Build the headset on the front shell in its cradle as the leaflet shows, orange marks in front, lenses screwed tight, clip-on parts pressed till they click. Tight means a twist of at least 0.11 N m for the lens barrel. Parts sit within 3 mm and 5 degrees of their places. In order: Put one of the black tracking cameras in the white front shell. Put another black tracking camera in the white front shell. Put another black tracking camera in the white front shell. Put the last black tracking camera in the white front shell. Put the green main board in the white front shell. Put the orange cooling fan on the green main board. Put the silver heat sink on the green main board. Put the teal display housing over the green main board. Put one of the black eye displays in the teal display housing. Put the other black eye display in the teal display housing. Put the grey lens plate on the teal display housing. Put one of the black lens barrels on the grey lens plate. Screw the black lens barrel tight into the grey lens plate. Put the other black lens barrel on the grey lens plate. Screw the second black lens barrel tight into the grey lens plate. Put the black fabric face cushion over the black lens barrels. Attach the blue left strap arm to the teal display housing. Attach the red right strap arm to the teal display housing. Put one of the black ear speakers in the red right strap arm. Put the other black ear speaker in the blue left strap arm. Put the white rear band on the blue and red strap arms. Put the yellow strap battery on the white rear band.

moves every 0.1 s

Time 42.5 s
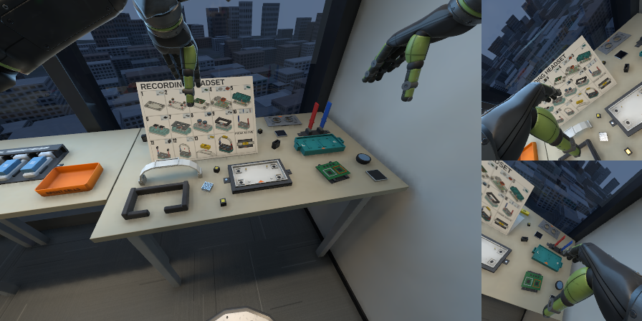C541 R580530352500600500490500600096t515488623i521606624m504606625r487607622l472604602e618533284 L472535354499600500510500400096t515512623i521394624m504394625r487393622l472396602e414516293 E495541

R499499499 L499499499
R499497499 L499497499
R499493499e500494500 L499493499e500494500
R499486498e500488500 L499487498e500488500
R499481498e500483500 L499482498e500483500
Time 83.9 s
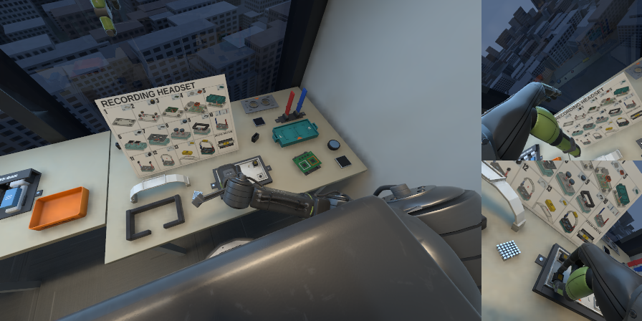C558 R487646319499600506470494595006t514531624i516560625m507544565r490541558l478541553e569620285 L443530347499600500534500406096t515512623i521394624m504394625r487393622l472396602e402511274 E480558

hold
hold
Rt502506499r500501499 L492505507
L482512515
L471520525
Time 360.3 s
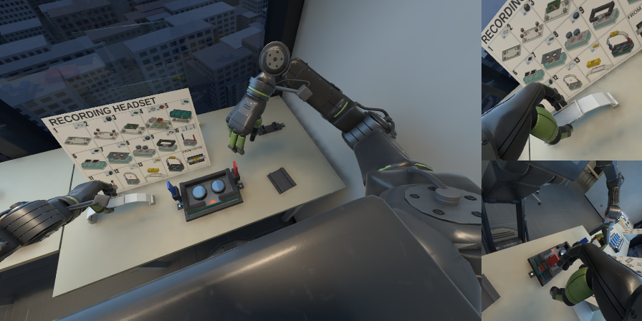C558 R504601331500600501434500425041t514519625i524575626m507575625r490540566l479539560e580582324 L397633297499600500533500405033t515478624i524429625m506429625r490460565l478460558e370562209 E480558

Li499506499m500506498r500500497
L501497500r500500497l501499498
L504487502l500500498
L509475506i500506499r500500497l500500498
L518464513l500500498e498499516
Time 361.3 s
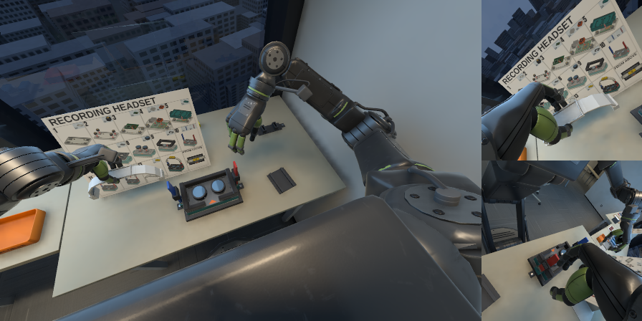C558 R504601331500600500434500425041t514519625i524575626m507575625r490540566l479539560e580582323 L414605311499600500533500405032t515477624i524430625m506430625r490459557l478459552e371564231 E480558

L534457522
L537459520r500499499
L543462515e520487556
L549468507e523482553
L553477498e524472547
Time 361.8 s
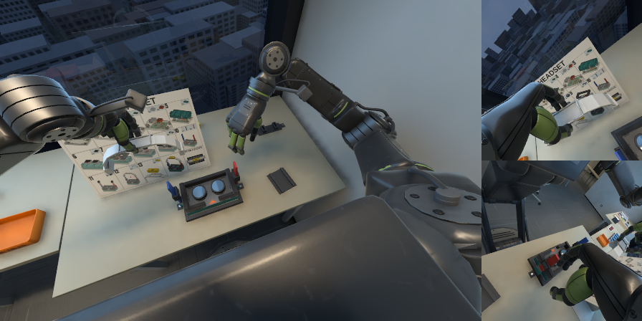C558 R504601331500600500434500425041t514519625i524575626m507575625r490540566l479539560e580582323 L436584320499600500533500405032t515477624i524430625m506430625r490458556l478458551e380559261 E480558

L555485490e527461542
L556492483e530453537
L555498479e535451533
L550502479e537456528
L543505482e537461522
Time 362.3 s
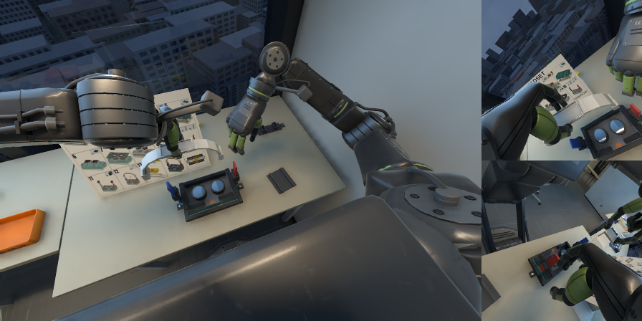C558 R504601331499600500434500425041t514519625i524575626m507575625r490540566l479539560e580582323 L465581312498600500533501406032t515477624i524430625m506430625r490458556l478458551e398535281 E480558

R500499499 L528509488e527472513
L514512493e516485506
L504509496e506493501
L500503498e501499500
hold
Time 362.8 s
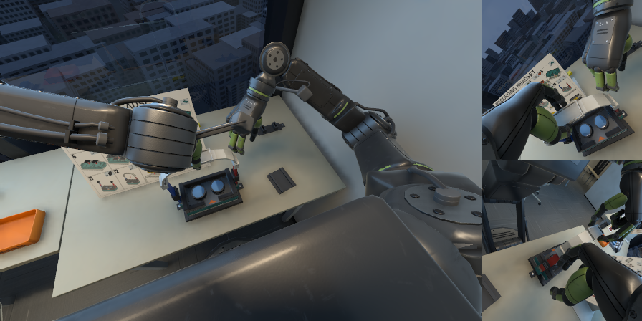C558 R504601331499600500434500425041t514519625i524575626m507575625r490540566l479539560e580582323 L473586309499600500533500406032t515477624i524430625m506430625r490458556l478458551e406526285 E480558

L500499499
hold
L500499499500499500500
hold
hold
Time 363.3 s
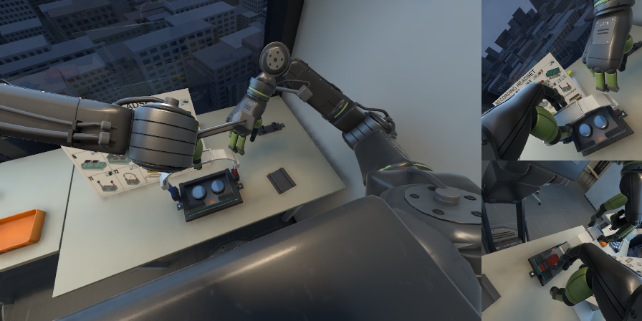C558 R504601331499600500434500425041t514519625i524575626m507575625r490540566l479539560e580582323 L473586309499600500534500406032t515477624i524430625m506430625r490458556l478458551e407527285 E480558

hold
hold
L499499498
L498499498
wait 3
L498501500501500499500
L497503501502500497500
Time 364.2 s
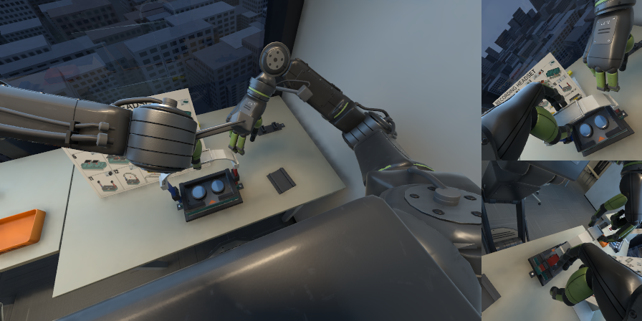C558 R504601331499600500434500425041t514519625i524575626m507575625r490540566l479539560e580582323 L473586309499600500534501406032t515477624i524430625m506430625r490458556l478458551e406527285 E480558

L497504500
L499503499
hold
L500500499
hold
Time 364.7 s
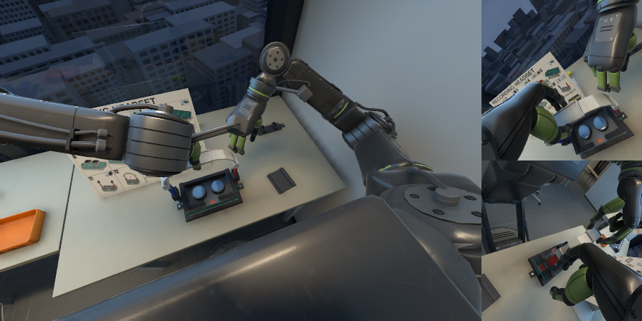C558 R504601331499600500434500425041t514519625i524575626m507575625r490540566l479539560e580582323 L472588310501600501534501406032t515477624i524430625m506430625r490458556l478458551e404529284 E480558

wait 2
L499500498
L499501498
L500501499
L500502499
L500504499
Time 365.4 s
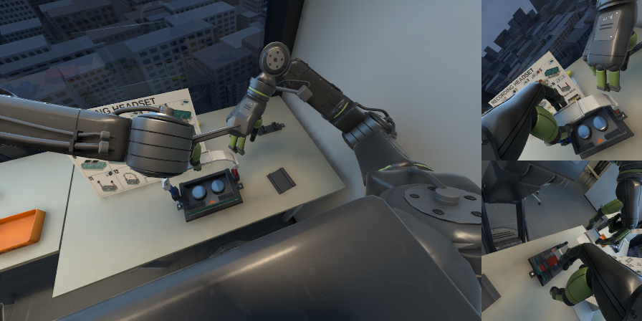C558 R504601331499600500434500425041t514519625i524575626m507575625r490540566l479539560e580582323 L472589310501600501534501406032t515477624i524430625m506430625r490458556l478458551e404530285 E480558

L499505498
L499504498
hold
L500500499
hold
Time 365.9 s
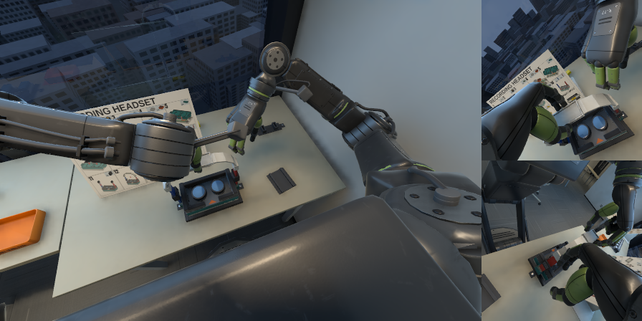C558 R504601331499600500434500425041t514519625i524575626m507575625r490540566l479539560e580582323 L472591310501600501534501406032t515477624i524430625m506430625r490458556l478458551e405531285 E480558

hold
L500502498
L499505498
L499505499
L499504499
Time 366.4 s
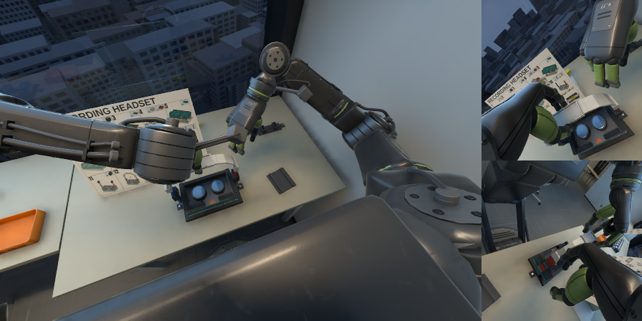C558 R504601331499600500434500425041t514519625i524575626m507575625r490540566l479539560e580582323 L472593310501600501534501406032t515477624i524430625m506430625r490458556l478458551e405532285 E480558

L500502499
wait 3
L499499498t501492498i499504499m500504499r500499499
Lt500497500i500501500m500501500r500499500
Lt500501500i500499500m500499500r500501500
Lt500503500i500497500m500497500r500501500
Lt500505500i500495500m500495500
Lt500504500
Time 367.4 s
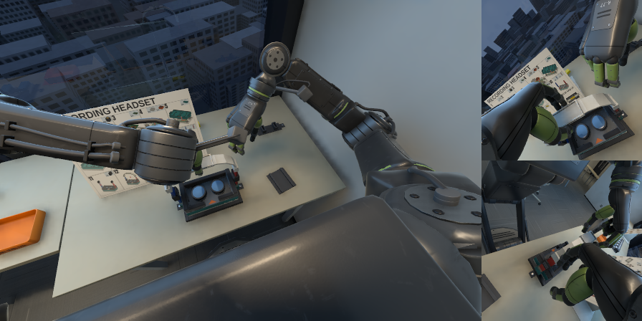C558 R504601331499600500434500425041t514519625i524575626m507575625r490540566l479539560e580582323 L472594310501600501534501406038t515480624i524427625m506426625r490458556l478458551e405532286 E480558

Lr500500503l500501501
Lr500501504l500500503
L500498499r500501507l500501503
Ll501503504
L500498499r500501504l501502504
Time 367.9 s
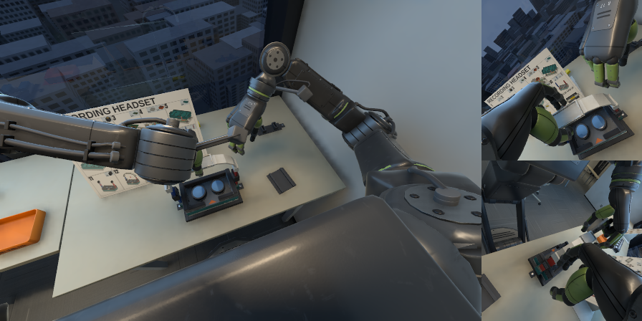C558 R504601331499600500434500425041t514519625i524575626m507575625r490540566l479539560e580582323 L472593310501600501534501406043t515483624i524424625m506424625r490459563l478460555e405532286 E480558

L499494499r500500502l501501503
L499490499r500500502
L500490498l500500502
L501493498
L501496498
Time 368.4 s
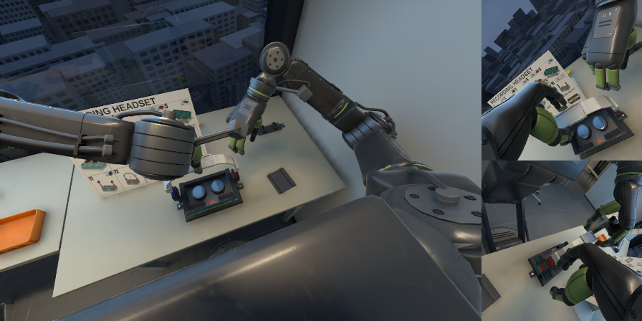C558 R504601331499600500434500425041t514519625i524575626m507575625r490540566l479539560e580582323 L472590310501600502534501406043t515483624i524424625m506424625r490460566l479461559e405530285 E480558

hold
hold
Lt500495500i500505500m500505500
hold
Lt500495500i500505500m500505500
Lt500496500i500505500m500505500
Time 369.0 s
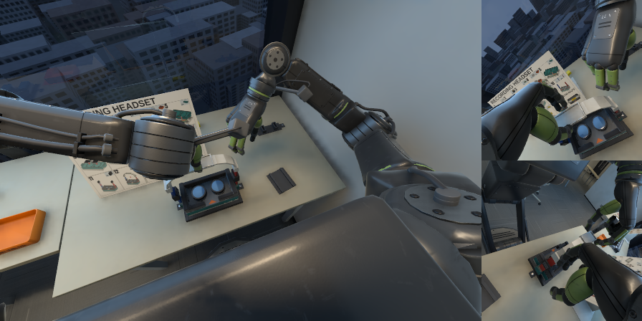C558 R504601331499600500434500425041t514519625i524575626m507575625r490540566l479539560e580582323 L473590309501600501534501406034t515478624i524429625m506429625r490460566l479461559e405530285 E480558

Lt500496500i500505500m500505500
Lt500496500i500505500m500505500
Lt500496500i500505500m500505500
Lt500496500i500505500m500505500
Lt500496500i500505500m500505500
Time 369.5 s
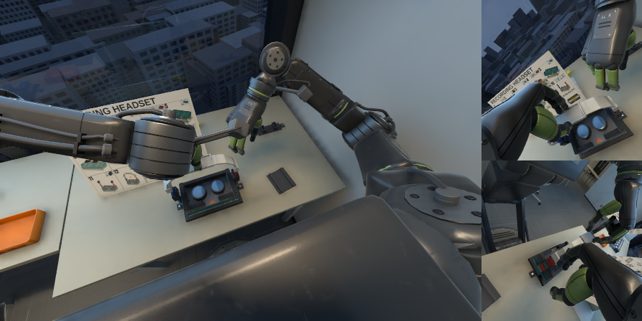C558 R504601331499600500434500425041t514519625i524575626m507575625r490540566l479539560e580582323 L473590309501600501534501406022t515473624i524436625m506436625r490460566l479461559e405530285 E480558

Lt500495500i500505500m500505500
Lt500495500i500505500m500505500
Lt500495500
Lt500495500
Lt500498499i499502499
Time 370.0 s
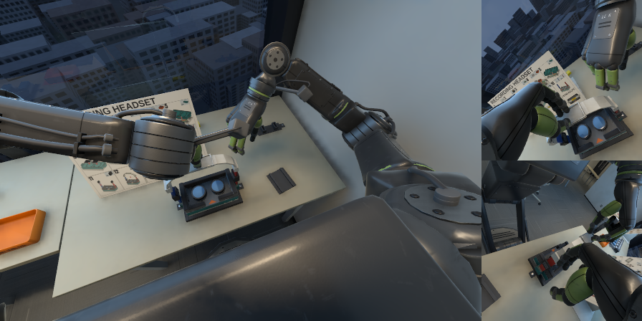C558 R504601331499600500434500425041t514519625i524575626m507575625r490540566l479539560e580582323 L473590309501600501534501406007t515465624i524443626m506443625r490460566l479461559e405530285 E480558

Lt500494498i499504499m500504499r500500499l500500499
L499502499t500498500i500501500m500501500r499500500l501500500
L499506499t500495499i500502500m500502499r500500499l500500499
L500508498t500492498i499503499m500503499r500500497l501500497
L500509498t499502501i500498501m500498501r500500501l500500501
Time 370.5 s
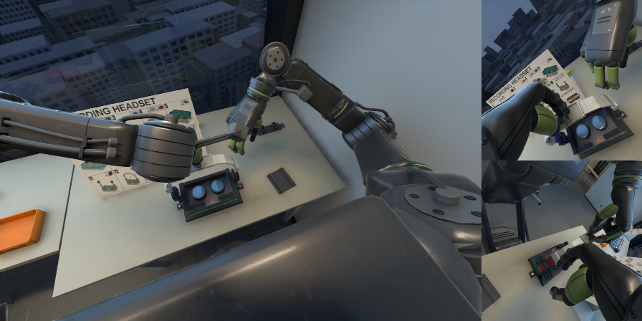C558 R504601331499600500434500425041t514519625i524575626m507575625r490540566l479539560e580582323 L473592309501600501534501406000t516458623i523447625m506446624r490460564l479461558e405532286 E480558

L500509498i501497501
L500511497i501495501l500500502
L499512497t500507502m500496502e500503501
L499513497t500508502i501495501m500495502
L499514497t500509503i501495502
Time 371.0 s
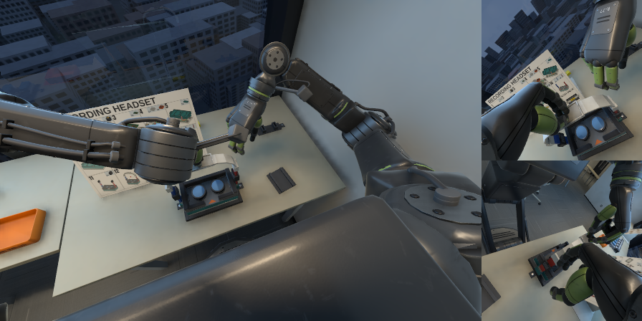C558 R504601331499600501434500425041t514519625i524575626m507575625r490540566l479539560e579582324 L473592310502600503534502406000t515457623i523446624m506446624r490460566l479461560e405532286 E480558

Lt500510503m501495503
Lt500512503i501495502m501494503
Lt500513503i502494502
R499497500 L499512497t500514503
R499486500 L499505497t500514504i502493503m501493504
R500474500 L499497498t500519504i502488503m500488504
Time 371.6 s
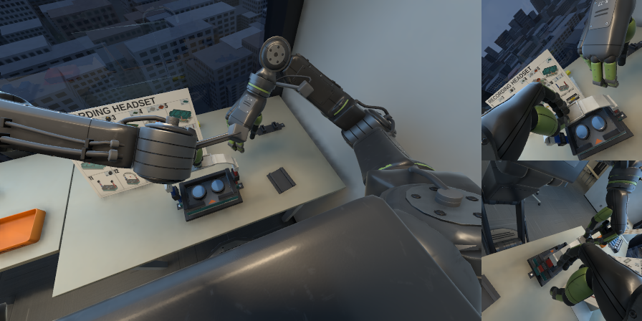C558 R504597331499600500434500425041t514519625i524575626m507575625r490540566l479539560e579581324 L473592310502600502534501406003t516462624i524444626m507444625r490460566l479461560e405531286 E480558

R500471499e498481509 L499496499t499518503i501488502m500488503
R500475498500500499500e501479508 Lt499516502i500491501m500490502
R500485498e501486505 Lt499515502i500492501
R500493498 L498500497500501500500t499513502
L492494502500502501500t500498500i500503499m500497501
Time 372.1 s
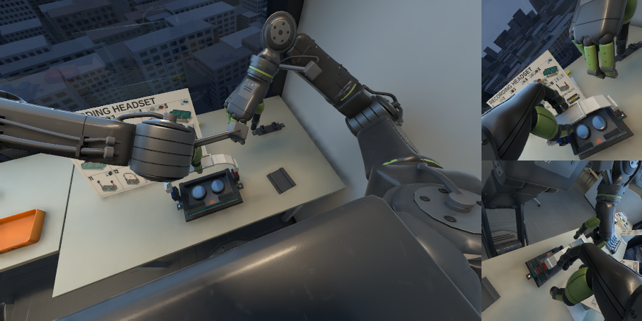C558 R505588331500600500434500425041t514519625i524575626m507575625r490540566l479539560e579573327 L472591310501600502533501405029t515479626i524433627m506435627r490460566l479461560e404530285 E480558

R499499499 L482486508499503502500t500490498i500506498m500499500
L466482515499506502500t500489498i500506499m500503499
L453482520500508501500m500505499
L446484523500509500500m500505499
L446488523500510500500t500498500e462507454
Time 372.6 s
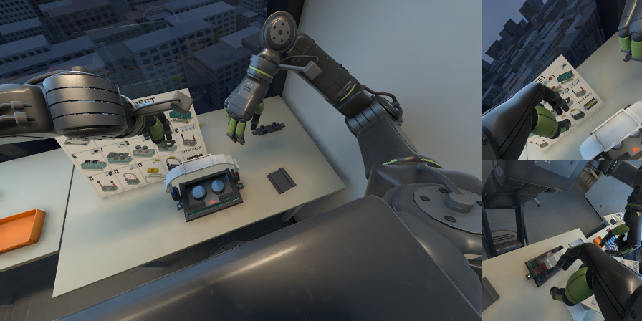C558 R505588331500600500434500425041t514519625i524575626m507575625r490540566l479539560e579574327 L450582320499600500520500402013t515467625i524440626m506439626r490460566l479461560e387530268 E480558

L449500523501510500500e470513460
L454514521501510500500e478518468
L470530514500509501500
L486539506500508501500
L497535501501506500500
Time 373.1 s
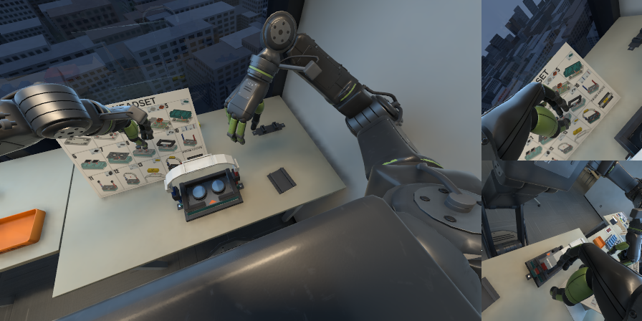C558 R505588331500600500434500425041t514519625i524575626m507575625r490540566l479539560e579574327 L434594328499600500504500400011t515466625i524440626m506440626r490460566l479461560e376539254 E480558

L500525499501504500500
L502513498
L501505498500501500500
hold
hold
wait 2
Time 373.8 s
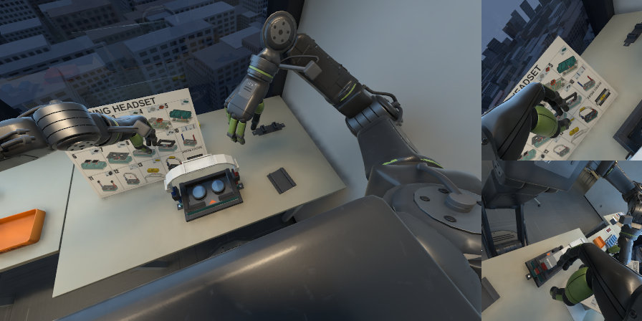C558 R505588331500600500434500425041t514519625i524575626m507575625r490540566l479539560e579574327 L434601328499600500500500400011t515466625i524440626m506440626r490460566l479461560e375544253 E480558

hold
R499499499 L502498500
hold
hold
hold
B502500503
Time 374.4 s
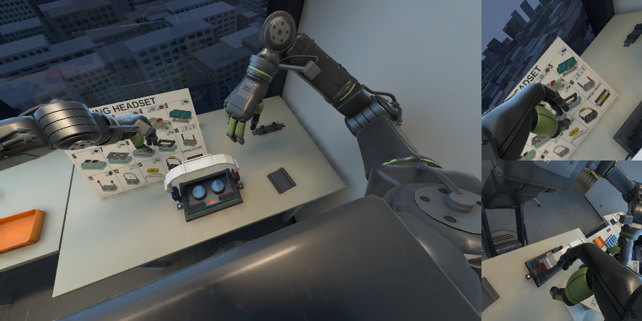C558 R504588331500600500434500425041t514519625i524575626m507575625r490540566l479539560e579574327 L434601328499600500500500400011t515466625i524440626m506440626r490460566l479461560e376544254 E480558

B508501514
B517503529
R498500501 B525505543
B532506555
B537507564
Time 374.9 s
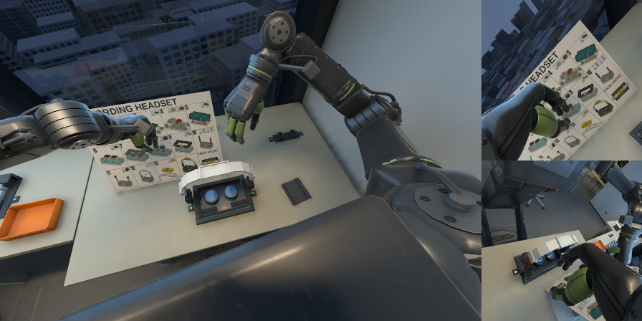C558 R504588331500600501434500425041t515519625i524575626m507575625r490540566l479539560e578574328 L434601329499600500500500400011t515466625i524440626m506440626r490460566l479461560e375544255 E480558

B540508569
B541508571
B540508570
B537508566
B533507558
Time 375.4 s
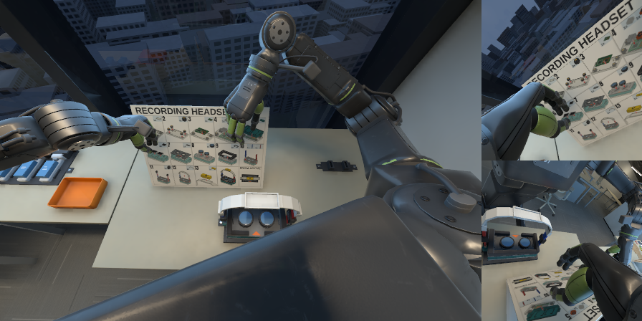C558 R504588330500600500434500425041t515519625i524575626m507575625r490540566l479539560e575573330 L434601328499600500500500400011t515466625i524440626m506440626r490460566l479461560e374544252 E480558

B527506548
B520504535
B511502520
hold
hold
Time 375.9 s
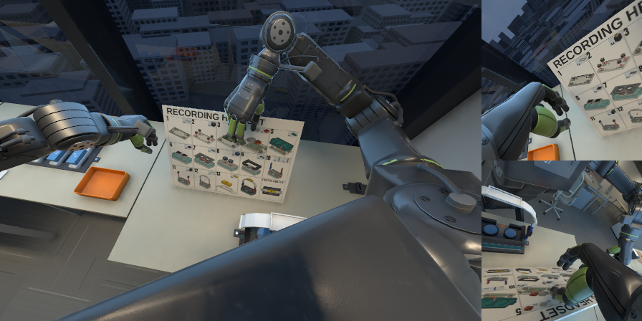C558 R505588330501600500434501425041t515519625i524575626m507575625r490540566l479539560e580573326 L434601327500600500500500400011t515466625i524440626m506440626r490460566l479461560e377543252 E480558

hold
hold
hold
hold
hold
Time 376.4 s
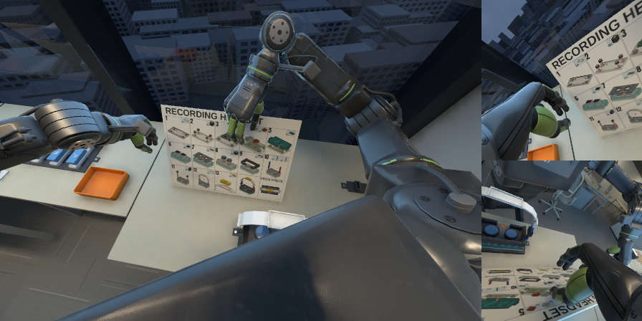C558 R504588331500600500434500425041t515519625i524575626m507575625r490540566l479539560e579574327 L434601328499600500500500400011t515466625i524440626m506440626r490460566l479461560e376544254 E480558

hold
hold
hold
R502487501
R507475506e502482505
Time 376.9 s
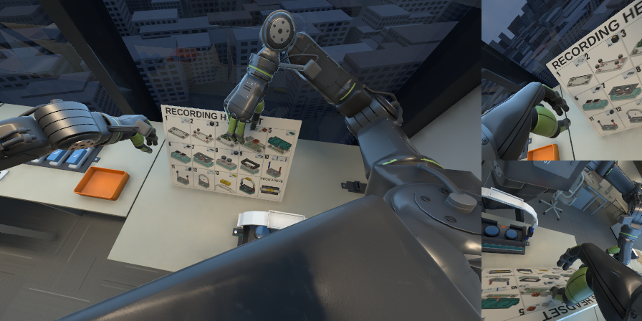C558 R505586331500600500434501425041t515519625i524575626m507575625r490540566l479539560e579573328 L434601328499600500500500400011t515466625i524440626m506440626r490460566l479461560e376544254 E480558

R521473518e512474503
R537478531e522471498
R545487538e524471495
R547495540e521474494
R546506540500499500500e517482493
